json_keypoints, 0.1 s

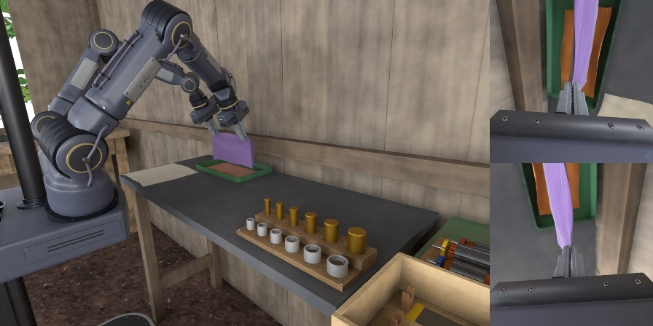R 615 -87 179, 41 1 -91, 91 3 41, 2. L 607 98 179, 41 1 -91, -91 -4 -41, 2. Base. Camera -17 -922 359, 58 77 -26, 79 -61 -6
{"right": {"points": [565.8, -88.0, 288.2, 604.5, -87.3, 174.0, 624.8, -86.5, 183.1]}, "left": {"points": [558.6, 96.1, 288.7, 597.1, 97.2, 174.5, 617.4, 98.0, 183.6]}, "base": [0.0, 0.0, 0.000]}

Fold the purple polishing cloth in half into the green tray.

{"right": {"points": [577.6, -71.3, 284.3, 622.8, -70.4, 172.7, 640.7, -69.8, 181.7]}, "left": {"points": [570.3, 113.7, 284.4, 615.5, 114.9, 172.8, 633.3, 115.7, 181.8]}, "base": [0.0, -0.2, 0.000]}
